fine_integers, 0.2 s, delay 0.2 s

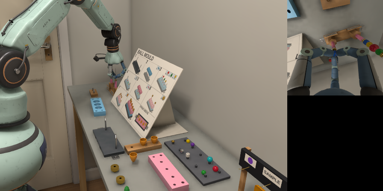R 443 427 97, 10 12 -99, 69 70 16, 9, tips 0 -13 132, 11 6 132, -11 5 132. Base. Camera 82 -896 514, 34 87 -35, 93 -36 1
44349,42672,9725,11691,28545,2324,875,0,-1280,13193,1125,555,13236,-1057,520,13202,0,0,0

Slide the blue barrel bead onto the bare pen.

44357,42688,8978,11691,28536,2340,916,0,-1385,13188,1227,650,13229,-1158,618,13203,1,-7,0
